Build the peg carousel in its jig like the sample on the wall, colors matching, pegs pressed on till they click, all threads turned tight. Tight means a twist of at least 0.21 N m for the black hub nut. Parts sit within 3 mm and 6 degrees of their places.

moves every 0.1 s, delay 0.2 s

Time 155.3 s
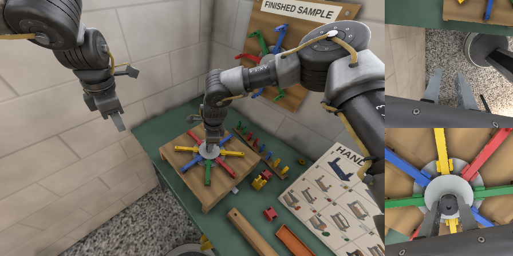C548 R518633346500600500523500597029e568535328 L446583329500600500552500414023e392499301 E500547

R500502500500559500500
R500502500500559500500e504511501
R500502500500560500500e501501500
R500502500500560500500
R500502500500559500500e502503501
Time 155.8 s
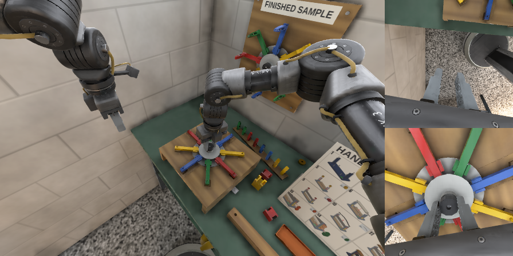C548 R518633346500600500597500524029e570539328 L446583329500600500552500414023e392499301 E500547

R500502500500559500500e500500500
R500502500500559500500e500500500
R500502500500559500500e500501500
R500502500500560500500e500500500
R500502500500559500500e500501500
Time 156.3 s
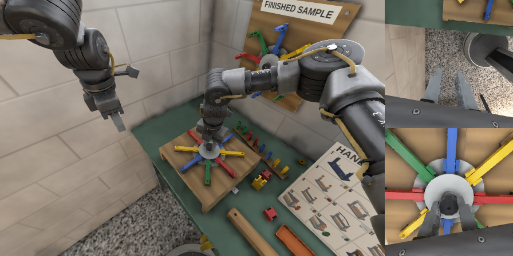C548 R518634346500600500566500425029e570540328 L446584329500600500552500414023e392499301 E500547

R500502500500558500500
R500502500500558500500e500501500
R500502500500559500500e499500500
R500502500500560500500e499499500
R500502500500559500500
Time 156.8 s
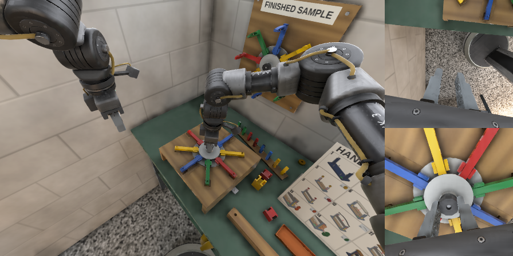C548 R517634346500600500464500407029e570540328 L446583329500600500552500414023e392499301 E500547

R500502500500554500511e503509501
R500502500500534500500
R500502500500513500500
hold
R500499500500496500500
